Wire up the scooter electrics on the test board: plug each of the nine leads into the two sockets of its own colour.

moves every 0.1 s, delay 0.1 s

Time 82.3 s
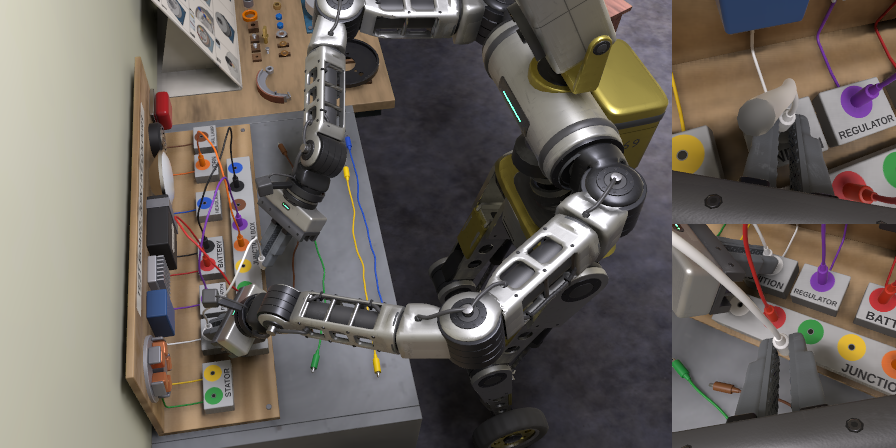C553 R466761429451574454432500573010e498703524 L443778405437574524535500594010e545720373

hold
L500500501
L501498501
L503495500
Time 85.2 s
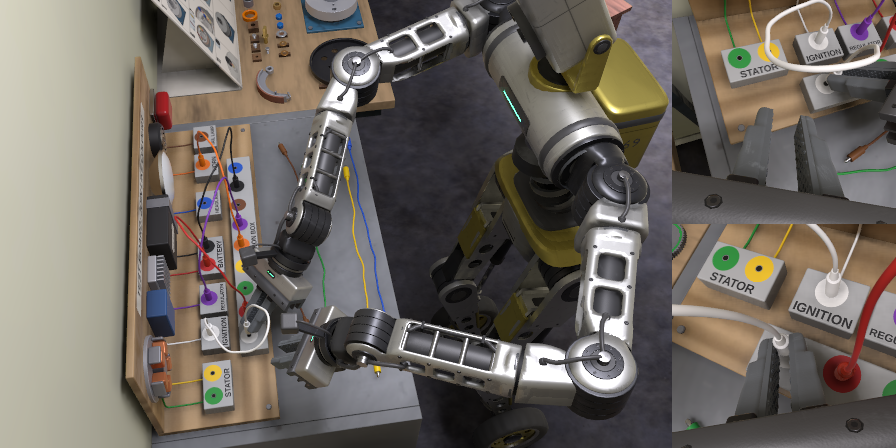C553 R460775404451574454432500573010e506716497 L476756382437574523535500594019e580708351

R500507499501500500500
R501509501
R503516503502500498500
R504524504503500496500
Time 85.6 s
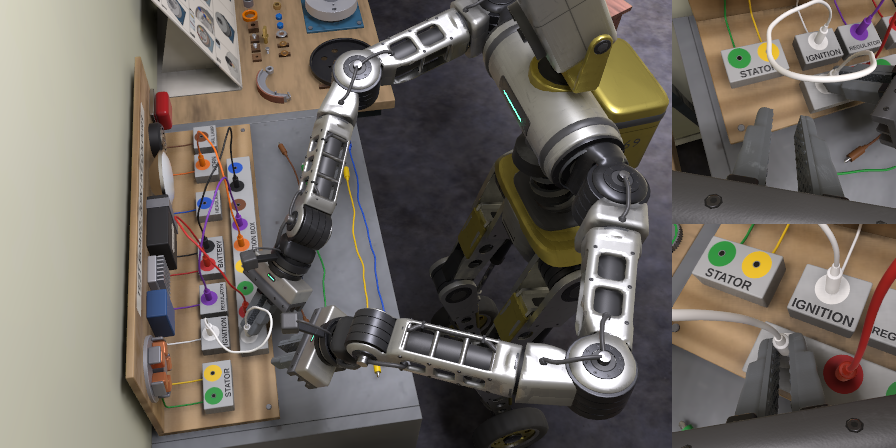C553 R460777404450574454432500573010e506718496 L476756382437574523535500594019e580708351

R505528505504500495500
R506529506
R506530506505500494500
hold
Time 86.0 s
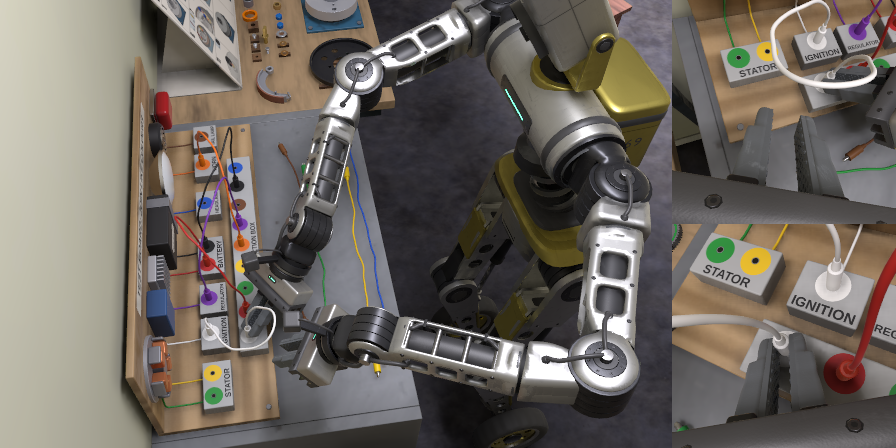C553 R460778404450573454432500573010e507719496 L476755382437574523535500594019e580708351

hold
R506528506
R504519504504500495500
R502509501502501497500e501499496
R501503500502501498500
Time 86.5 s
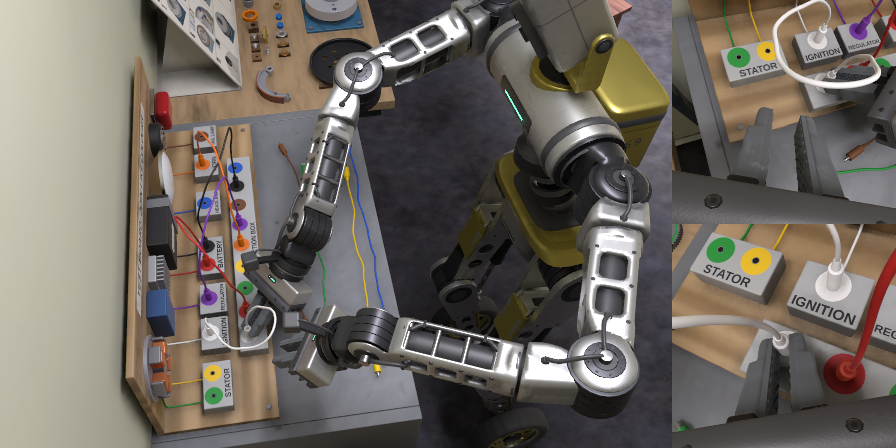C553 R460778404450573454432500573010e506719496 L476756382437574523535500594019e580709351

R500500500501500499500
R500499500
hold
hold
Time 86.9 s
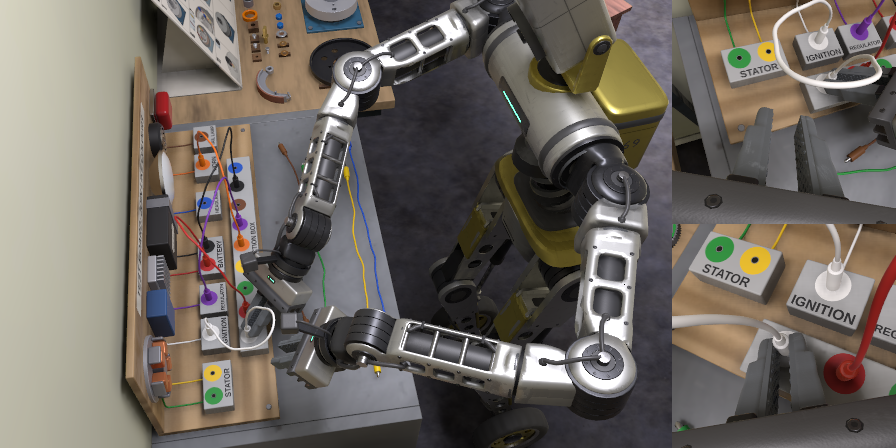C553 R460778404451574454432500573010e507718496 L476756382437574523535500594019e580709351

hold
R500499500500500500510
R500499500500500500509
hold
hold
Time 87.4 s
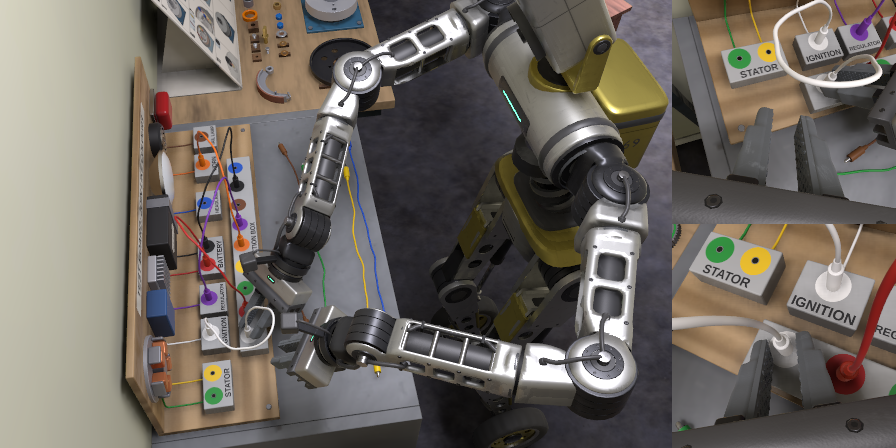C553 R460778404451574454432500573019e507718496 L476756382437574523535500594019e580708351

R501498501
R503494503
R507485507501499500500 L500500500499501499500
R512475511503498499500 L500500500497502498500
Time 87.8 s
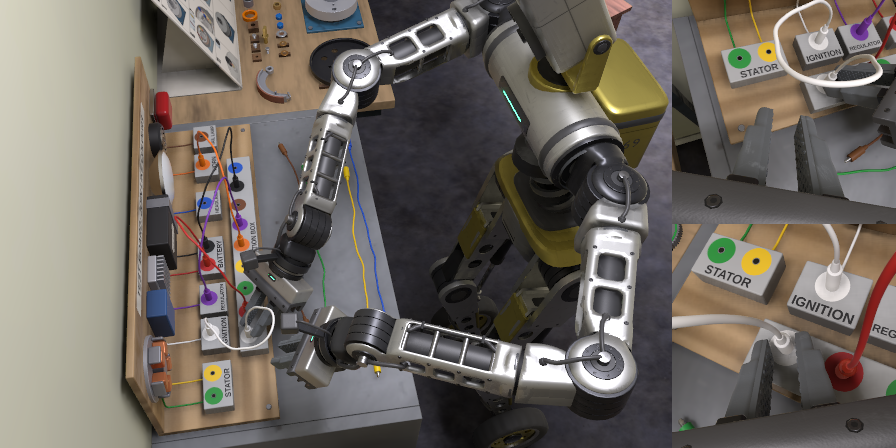C553 R460776405451574455432500573019e506717497 L476756382437574523535500594019e580708351

R514466514505497498500 L500495501495503497500
R515459515508495497500e496466513 L502489502493505494500
R514455516512493496500e499465508 L503482503491507492500e487485506
R513453515514492495500e503469504 L505476504489509491500
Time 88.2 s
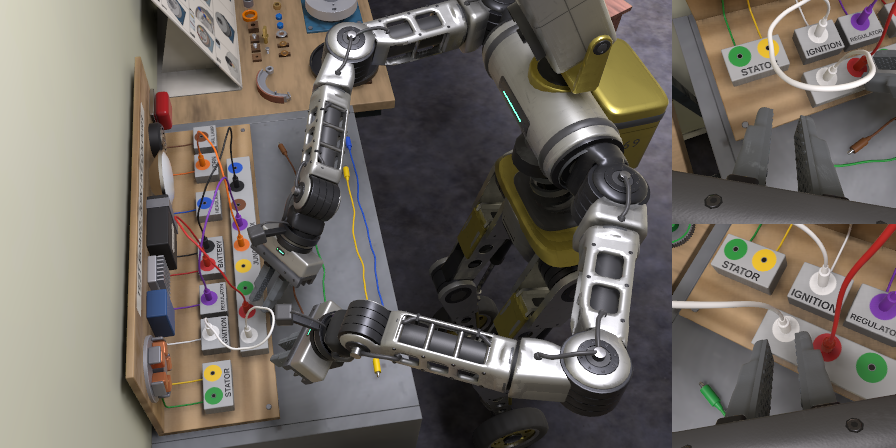C553 R466762410455579458428496570019e503706503 L476754382443579521540504592019e577707352

R512459520514492495504 L508476506489509491504
R513471528513492495500 L511482509489508491500
R514483536513492495500 L514490513490508492500
R515495544512493495500 L517498517490508492500
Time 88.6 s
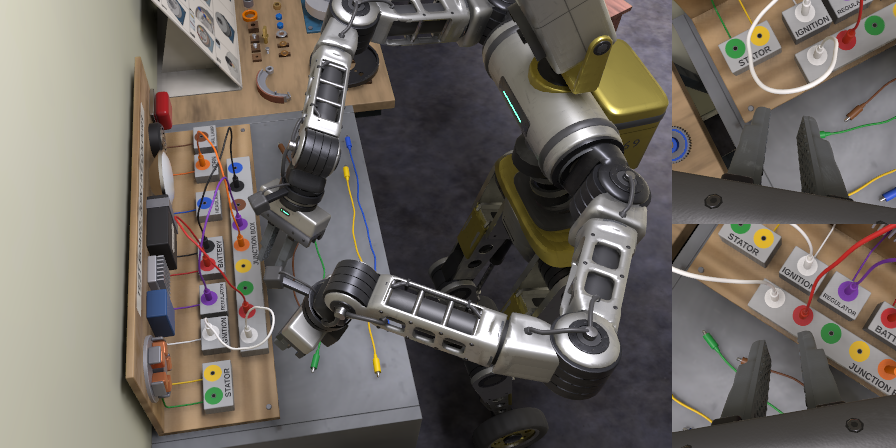C553 R472745420465589470420488559023e503694507 L480744385457589514552512584023e572699355

R516502549512493495500e495490534 L520502518490508492500
R516504551512493496500 L520503519491508492500
R516504551512493496500 L520503518491507492500
R516505551512493495500 L521504518491507492500
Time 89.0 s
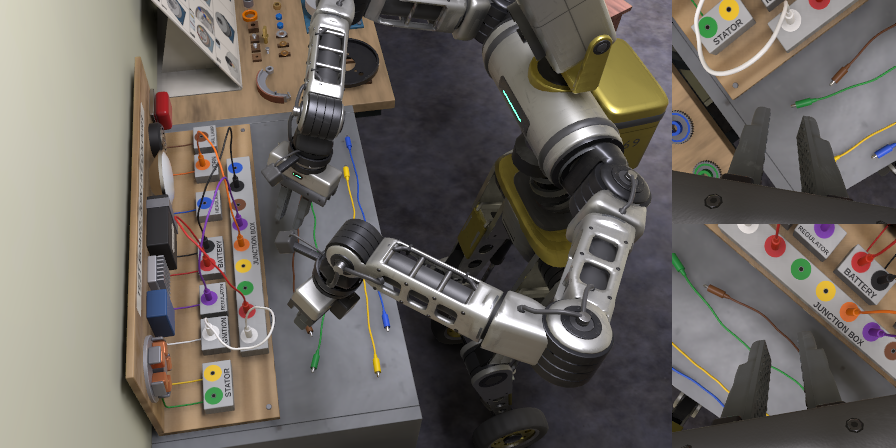C553 R478743440473595483413484547023e501689521 L488744393469595505564517575023e569696357

R516504550512493495500 L520503518491508492500e491488508
R516504550512493495500 L520503518490508492500e489488509
R516506550513493496500 L520505518490507492500e487492510
R516510550513493496500 L520509518490507492500e486493511
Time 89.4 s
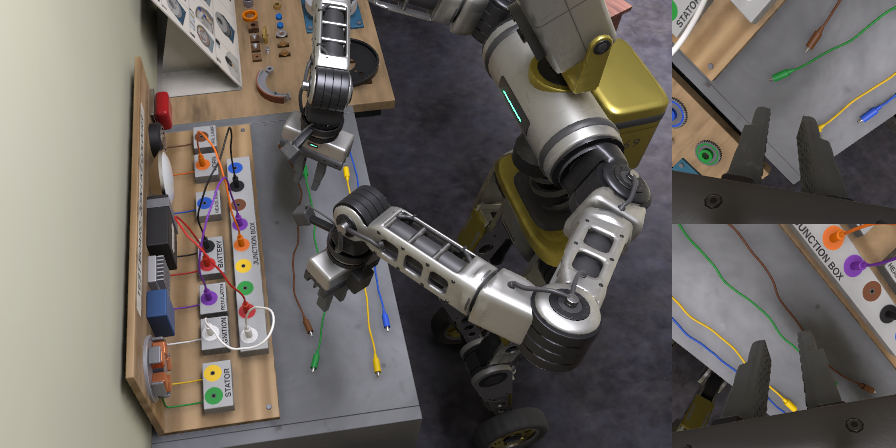C553 R485745463480598498408482534023e501688536 L497745401481598493574519564023e565691360

R516515548513493495500 L519514517490508492500
R516520546514493495500e503503521 L518519517490509491500
R516524544514492495500e503505518 L518523516489509490500
R516524544514492495500e503506518 L518525516489509491500
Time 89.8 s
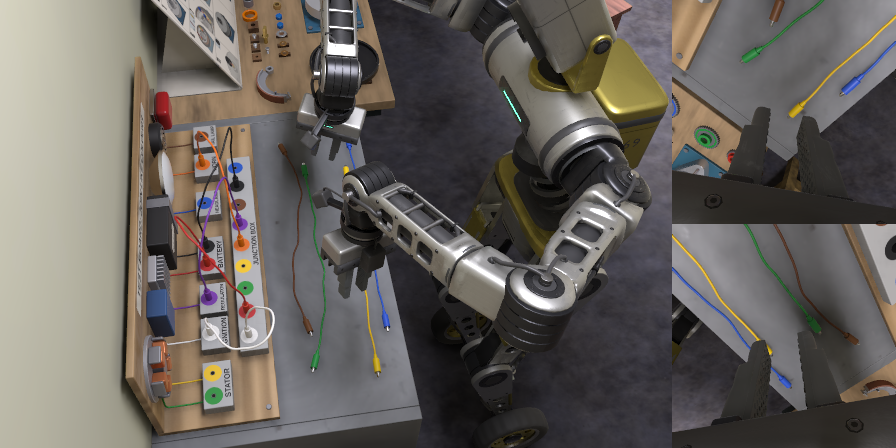C553 R492751484486598515403483520023e503689547 L505751409491597480584518551023e557689366

R516525544514492494500 L518525516489509491500
R516525544514492495500 L518524516489509491500
R515525541514492495500 L516525515489509491500
R513526536514492495500 L514526513489509490500
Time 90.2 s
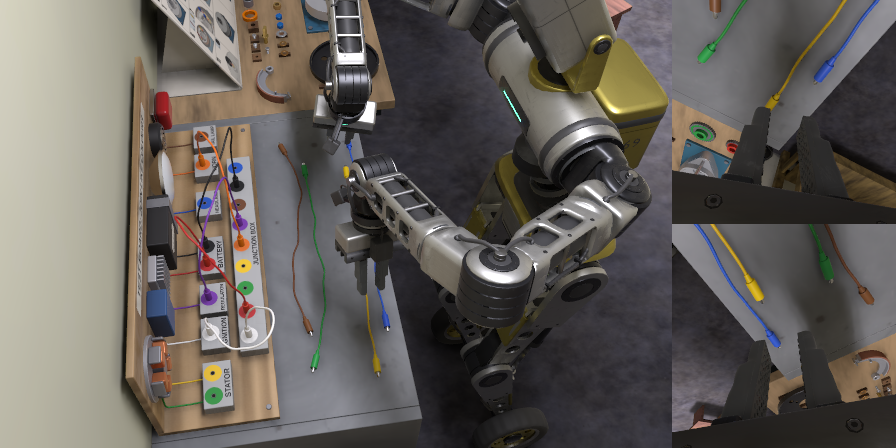C553 R499762504490593534401488504023e504693555 L513762416501593463592513536023e546691375

R510527528514492495500 L511528510489509490500
R506528518514492495500 L507528507489509491500
R503524510512493496500 L505524504490508493500
R502517505508495497500 L503517502493505495500
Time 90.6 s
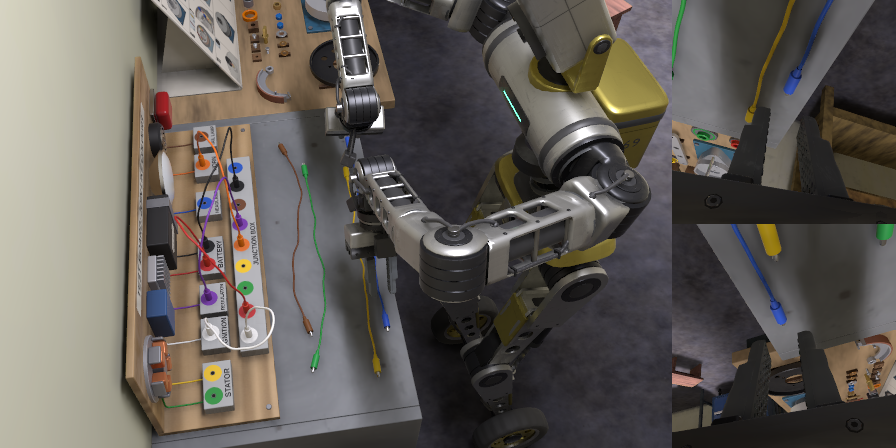C553 R504775517491584554401497488023e501701552 L519776421508583445598503519023e534699390

R502509503505497499500 L501510501497503497500
R500504501502499500500
L500501500500500500500
hold
